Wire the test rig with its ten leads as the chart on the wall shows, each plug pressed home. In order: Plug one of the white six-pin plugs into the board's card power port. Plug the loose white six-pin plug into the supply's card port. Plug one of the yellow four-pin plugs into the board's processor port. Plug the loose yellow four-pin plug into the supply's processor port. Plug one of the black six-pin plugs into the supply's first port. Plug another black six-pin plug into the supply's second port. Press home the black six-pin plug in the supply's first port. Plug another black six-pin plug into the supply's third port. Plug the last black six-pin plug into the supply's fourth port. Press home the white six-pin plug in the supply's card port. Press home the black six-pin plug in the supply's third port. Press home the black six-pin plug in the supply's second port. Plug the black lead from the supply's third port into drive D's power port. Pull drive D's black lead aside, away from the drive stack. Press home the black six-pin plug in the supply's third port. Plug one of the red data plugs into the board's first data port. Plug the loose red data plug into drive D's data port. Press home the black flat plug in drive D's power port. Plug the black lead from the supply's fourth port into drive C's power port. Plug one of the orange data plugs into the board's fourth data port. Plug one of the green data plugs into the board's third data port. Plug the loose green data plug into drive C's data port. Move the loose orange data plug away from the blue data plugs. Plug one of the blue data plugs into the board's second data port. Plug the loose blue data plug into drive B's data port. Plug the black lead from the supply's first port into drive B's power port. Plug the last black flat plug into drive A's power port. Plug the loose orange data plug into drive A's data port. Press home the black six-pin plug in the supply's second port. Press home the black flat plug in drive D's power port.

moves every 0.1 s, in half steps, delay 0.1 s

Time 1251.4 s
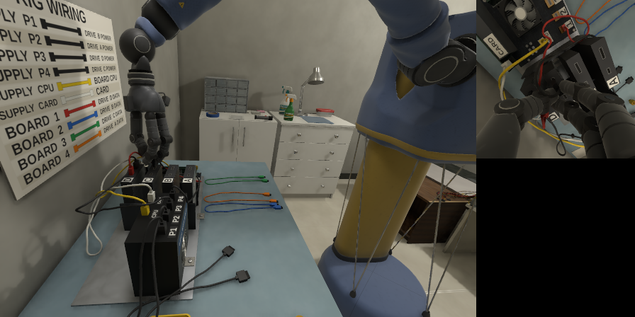C524 R442559385507599485586486451000t500493677i515515679m485503678e537415400

hold
hold
hold
hold
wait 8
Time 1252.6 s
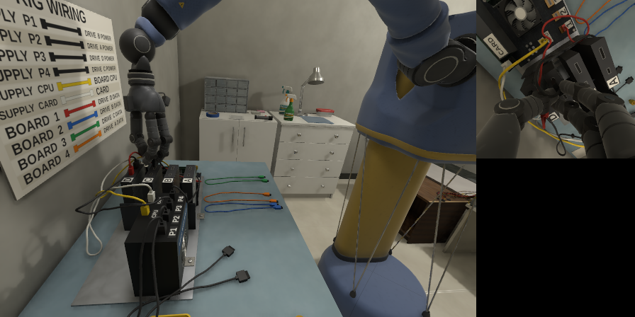C524 R442559385507599485586486451000t500493677i515515679m485503678e537415400

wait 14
Rt500510495i500491496m500492496
Rt500514493i500488495m500489495
Ri500487495
Rm500489495
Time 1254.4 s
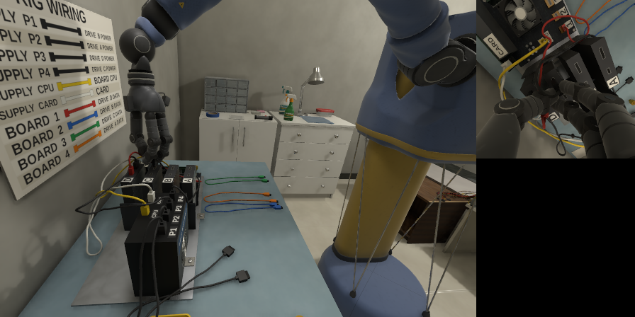C524 R442559385507599485586486451000t500494676i515514678m485503678e537415400

Rm500489495
hold
R501498501500498500500
R503502500499496499500
R503502500497496500500
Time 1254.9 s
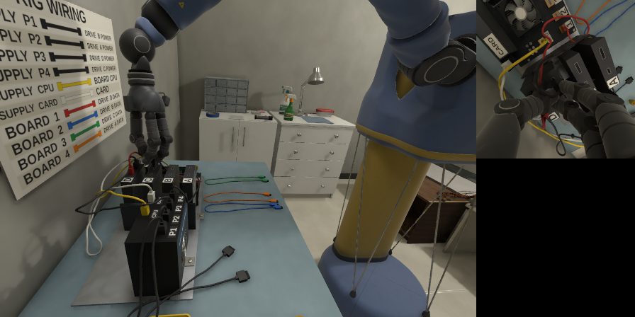C524 R442559385507599485587486452000t500494676i515514678m485503678e537415400

hold
hold
hold
hold
hold
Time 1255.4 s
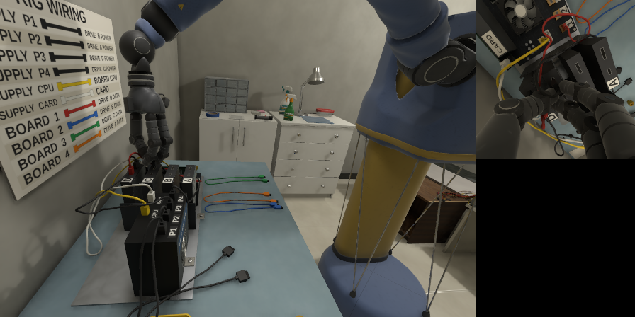C524 R442560385508598484587486454000t500494676i515514678m485503678e537416400

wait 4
R500500503503504500500
R500502503504508499500
R501502501
R503502500500502500500
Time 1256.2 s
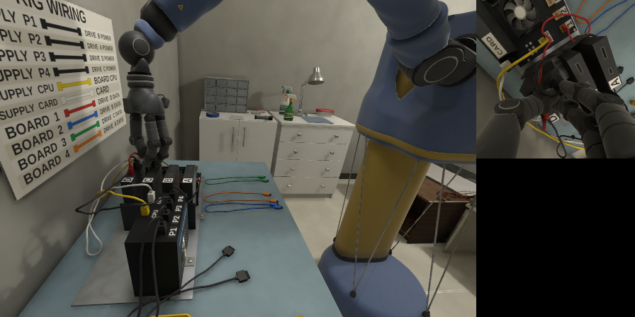C524 R442561385508599485586486451000t500494676i515514678m485503678e537416400

R503502503
R501504504t500515492i500486495m500488494
Rt500518491i500484494m500485493
R501506501t500520489i500482493m500483492
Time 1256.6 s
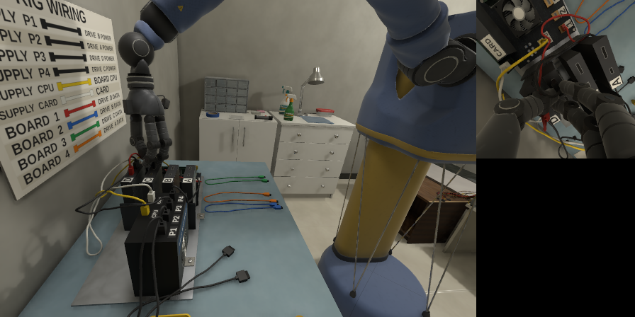C524 R442561385508599485585486450000t500494676i515514678m485503678e536417400

R501508501t500523487i500479491m500481490
R503508503t500525485i500477490m500479489
Rt500528483i500475489m500477487
Rt500527483
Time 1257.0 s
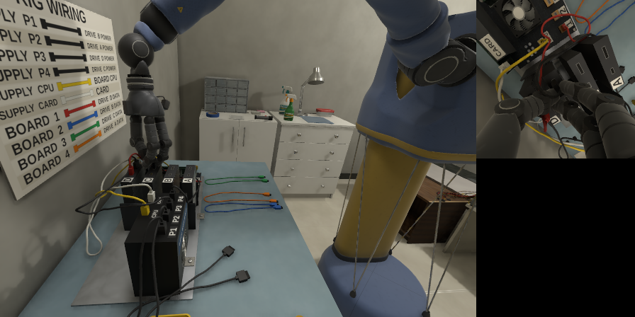C524 R442562385508599485585486450000t500495676i515514678m485502678e536417400

hold
hold
R503504503500502500500
R501504504500504500500
R501506504
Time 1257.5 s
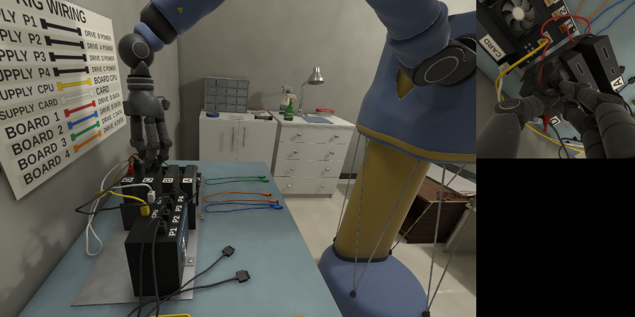C524 R442562385508599486585486449000t500496675i515514678m485502678e536418400

R503508503
hold
R501510504
hold
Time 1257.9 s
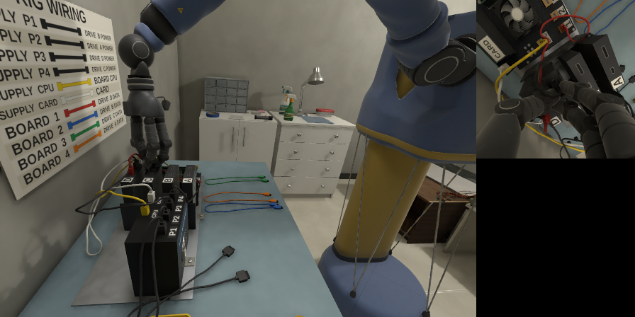C524 R442562385508599486584486448000t500496675i515514678m485502678e536418400

R501510504
R501510501
hold
hold
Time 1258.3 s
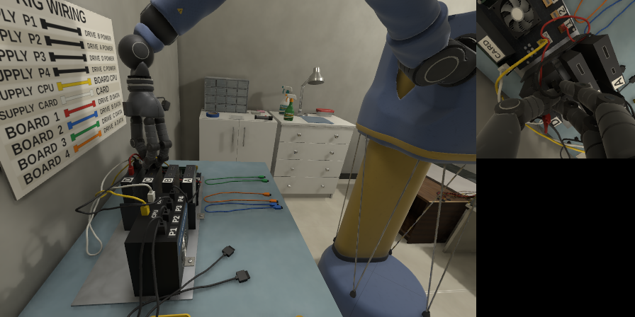C524 R442563385508599486584486448000t500496675i515514678m485502678e536418400

R501508504t500526484m500478488
R501506504t500517490i500482492m500487492
R503504503t500499498i500494497m500503498
R503502503t500486501i500503500m500515500
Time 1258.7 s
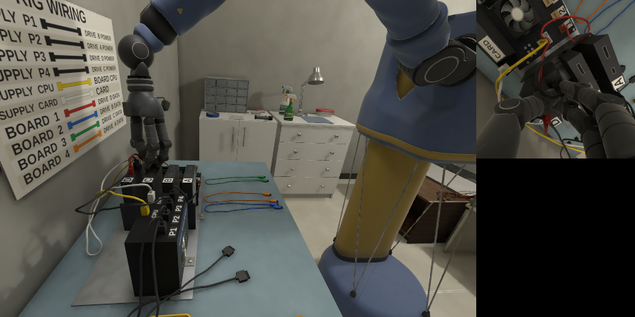C524 R442563385508599486584486448000t500496675i515515678m485502678e535418400

R503498503t500484502i500504500m500515501
R503494503t500484503i500505501
R504488501t500489502
R506486503t500493501i500501500
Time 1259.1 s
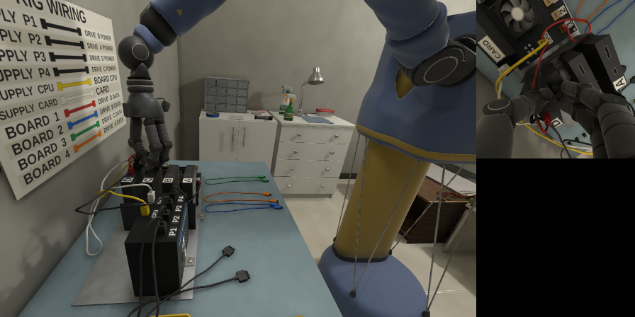C524 R441563385508599486584486448014t500481676i515518678m485517678e536418400

R507484504
R507486504t500499500i500499500
Rt500501500
Rt500502500
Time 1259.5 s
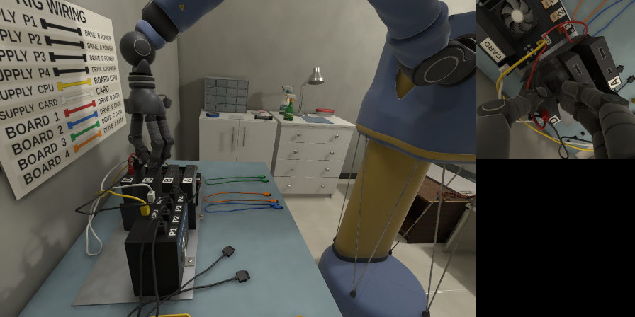C524 R443561385508599485584486448022t500475677i515519678m485518678e537416400

Rt500503500
Rt500503499
Rt500505499i500496500m500496500
Rt500506500i500495500m500495500
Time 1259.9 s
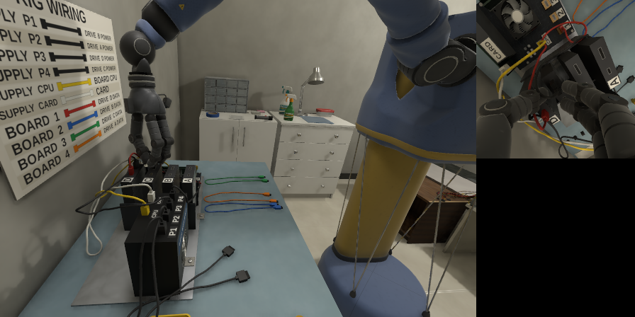C524 R443561385508599485584486448018t500478677i515519678m485518678e537416400

Rt500505500i500495500m500495500
Rt500505500i500495500m500495500
Rt500505500i500499500m500495500
Rt500505500m500495500
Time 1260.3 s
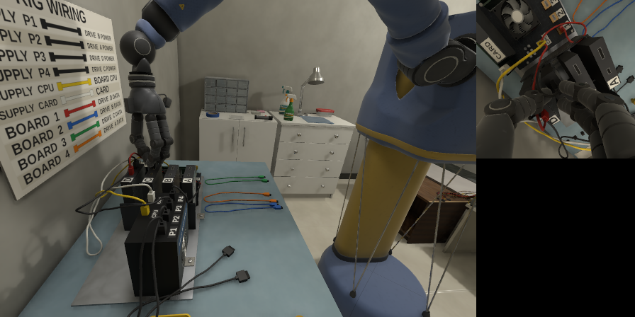C524 R443561385508599485584486448007t500484677i515514679m485513678e537416400

Rt500505500i500501499m500495500
Rt500505500m500495500
Rt500505500m500494500
Rt500505500
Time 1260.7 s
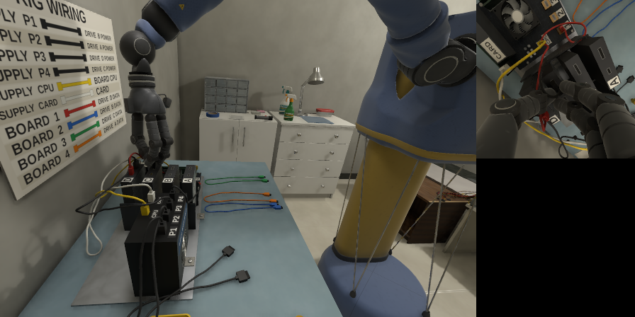C524 R443561385508599485584486448000t500490677i515515678m485507678e537416400

Rt500503499i500497499m500498499
Rt500506497i500493498m500495497
Rt500507496i500492498m500494497
Rt500508496i500492498m500493497
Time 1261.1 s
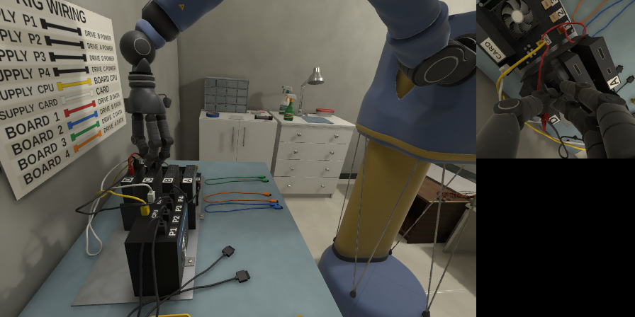C524 R443561385508599485584486448000t500492677i515515678m485505678e537416400

R500496503t500512494i500489496m500490495
R499496504t500515493i500487495m500488494
R499500504m500487494
R500502503t500515492i500486494
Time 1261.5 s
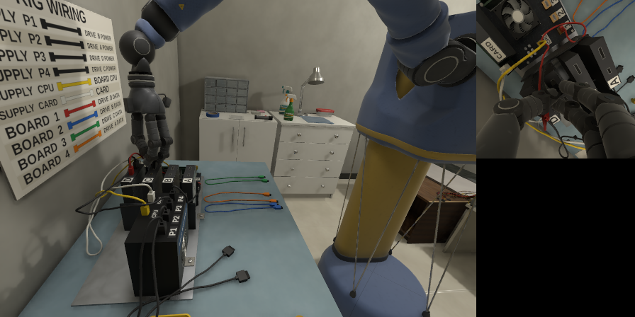C524 R442560386508599485584486448000t500494676i515514678m485504678e537416400

R503504503t500516492i500484494m500486494
R501506504t500519490i500482493m500484492
R501508504t500522488i500480492m500481491
Rt500524486i500478490m500479489
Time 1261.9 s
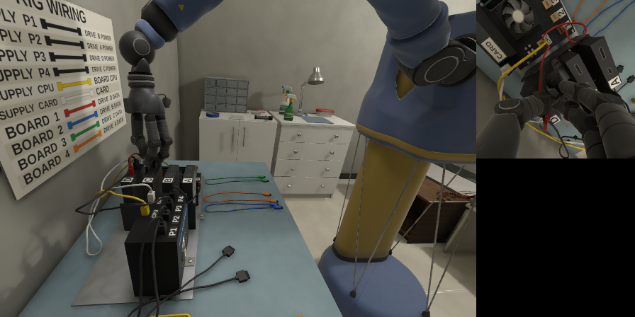C524 R442561386508599485584486448000t500495676i515514678m485504678e537416400

R503510503t500526484i500476489m500477488
R503512503
Rt500526484
hold
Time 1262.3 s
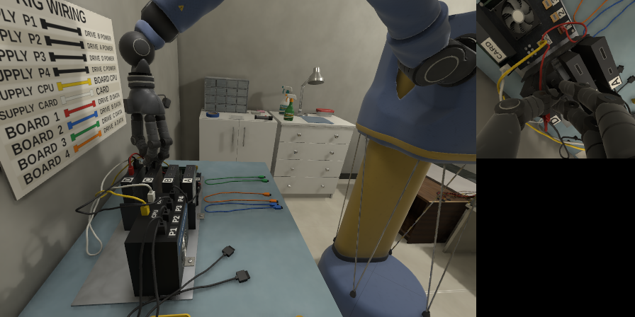C524 R442561386508599485584486448000t500496675i515514678m485503678e536417400

hold
R500510503
R499510504
hold
R501512504
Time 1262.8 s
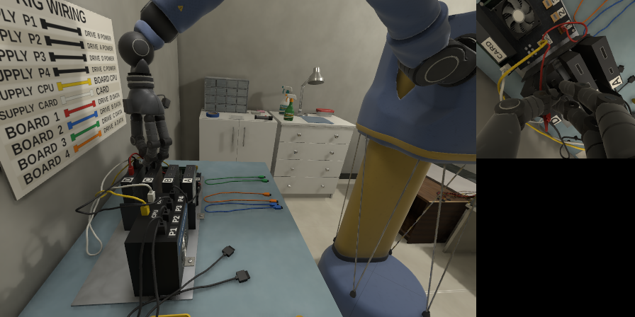C524 R442561386508599485584485448000t500496675i515514678m485503678e536417401

hold
R503514506
hold
R503510503
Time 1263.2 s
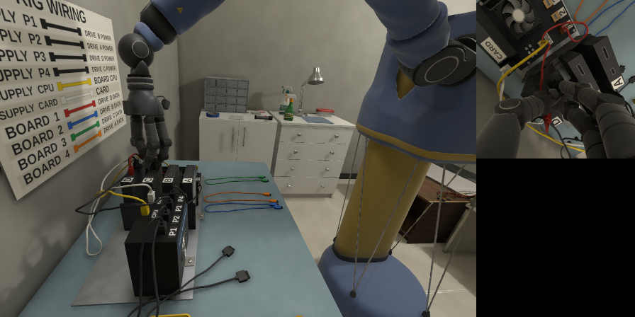C524 R442562386508599485584485448000t500496675i515514678m485503678e536418401

hold
hold
R503508503t500522487i500479491m500482490
R503504503t500505495i500491496m500497496
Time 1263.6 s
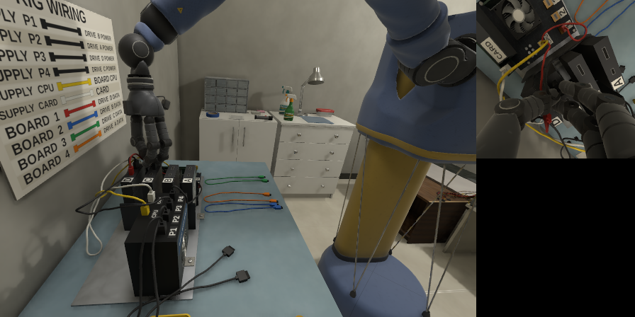C524 R442562386508599485584485448000t500496675i515514678m485503678e535418401

R501502504t500486501i500505500m500515500
R503500503t500479502i500510501m500521501
R503494497t500477503i500511501
R503484489t500483501
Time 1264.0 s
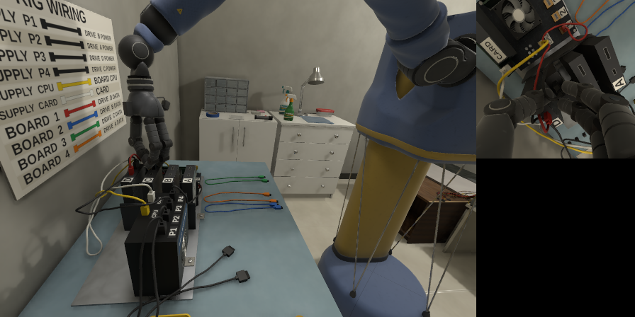C524 R441563386508599485584486448016t500481676i515521678m485518678e536418400

R504478482t500489500i500503500
R505474476t500493500i500499500
R505464476i500499500
R503452480t500499500
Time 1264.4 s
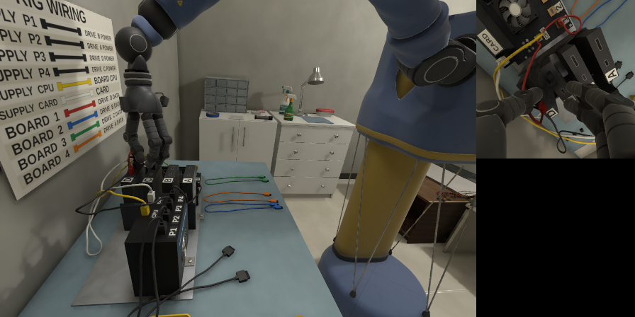C524 R442558381508599485584486448035t500467676i515525678m485524678e537416399

R509442489t500502500
R514440497t500504500
R511458500t500505500
R507484502t500505500
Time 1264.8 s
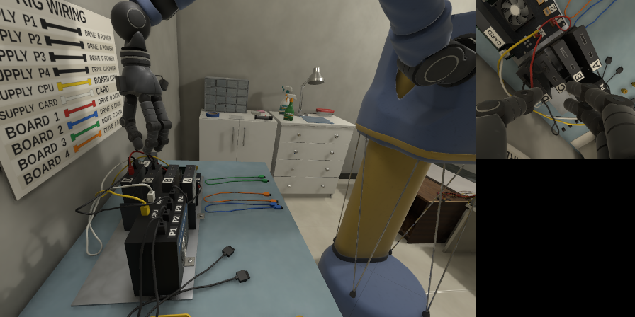C524 R443547379507599485584486448032t500469676i515525678m485524678e542409399

hold
hold
hold
hold
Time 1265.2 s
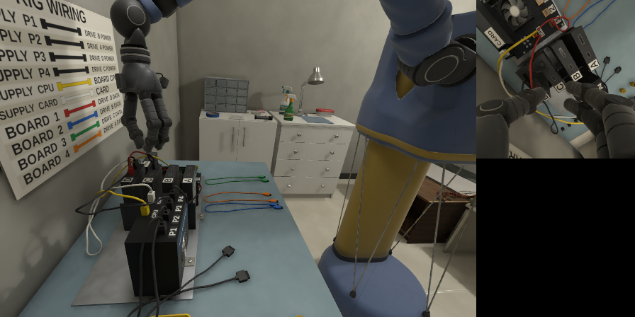C524 R443547378508599485584486448028t500474676i515525678m485524678e542408399

hold
R504494501
hold
hold
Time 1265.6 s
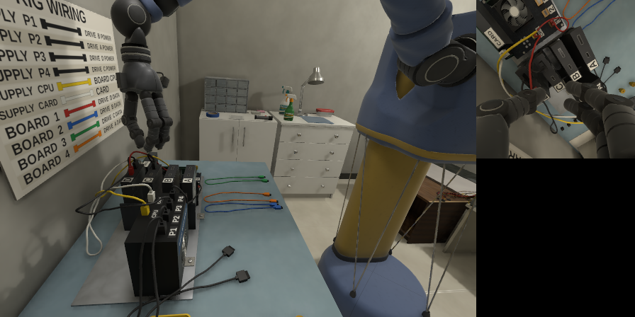C524 R444546378508599485584486448028t500474676i515525678m485524678e542408399

hold
R521484505501486501500
R541472508501470501500
R552474511504464501500
R558488516504462501500e520496463
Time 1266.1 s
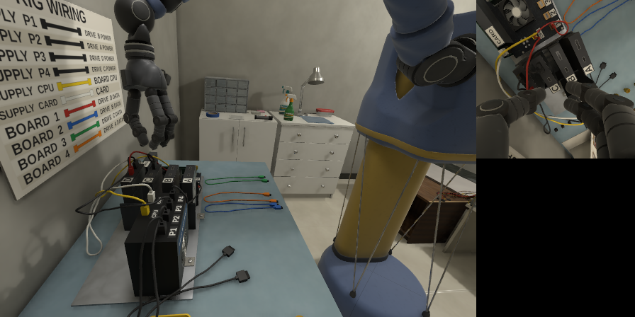C524 R448544379508599487590487458028t500474676i515525678m485524678e546405396

R559500521503462500500e520502461
R559508526503464500500e519508454
R560512528504464501500e522512448
R562512526504464501500
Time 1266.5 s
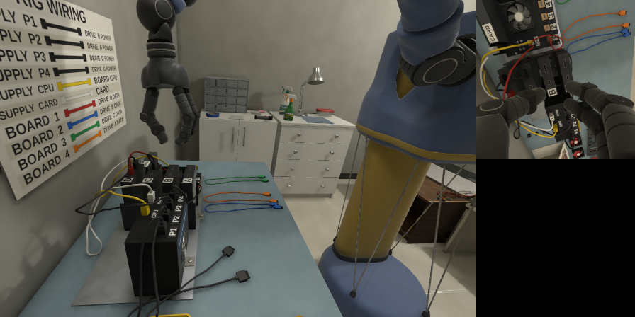C524 R460544383510599492598489484028t500474676i515525678m485524678e554402385

R565512526504464501500
R565514526501464501500
R563514528501464501500
R562514529503464503500
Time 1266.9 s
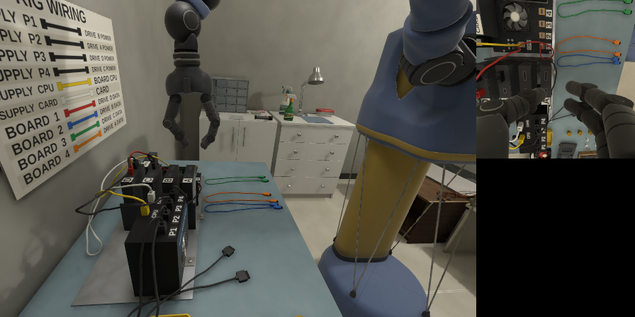C524 R473547388509600497599491511028t500474676i515525678m485524678e563403372

R562514526503464503500
R563512525501464501500
R563512528501464501500
R563514528503464503500
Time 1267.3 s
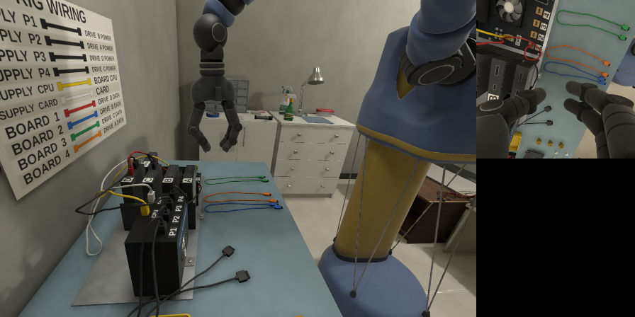C524 R487551394507600500593493537028t500474676i515525678m485524678e571406359

R563514528503464503500e526524458
R559512526501466501500
R538506519501478501500
hold
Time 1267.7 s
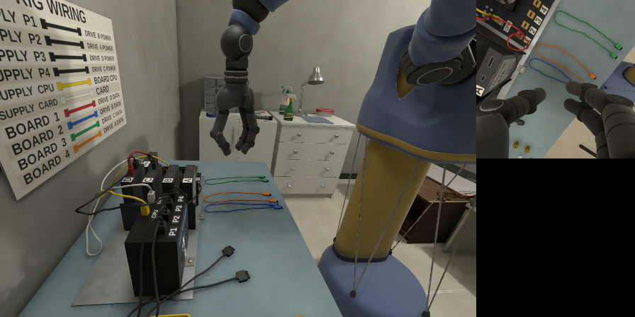C524 R500555399504600503579494561028t500474676i515525678m485524678e579410349

hold
hold
hold
hold
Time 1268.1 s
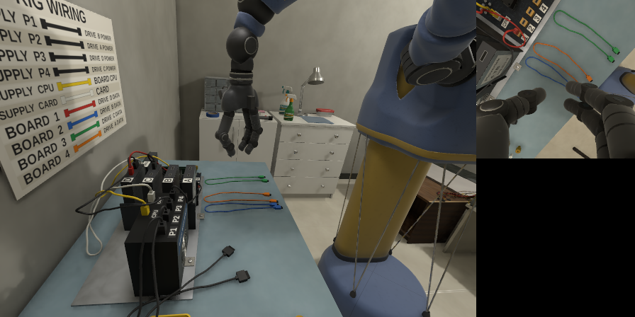C524 R501555400504600504577494563028t500474676i515525678m485524678e580411348

hold
R501498501
hold
hold
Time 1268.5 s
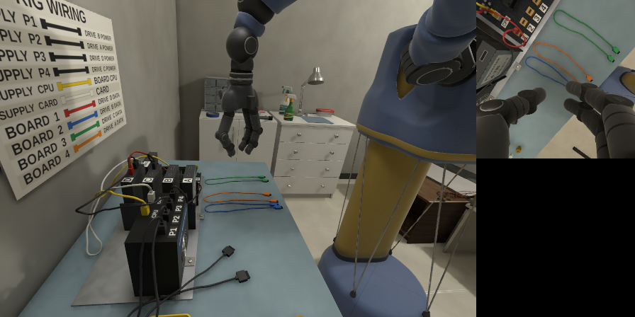C524 R501555400504600504577494563028t500474676i515525678m485524678e580411348

hold
Rt500497502i500503501m500503501
Rt500481506i500519505m500519505
Rt500458506i500539505m500537505
Rt500448500i500555499m500554499
Rt500458495i500542496m500547495
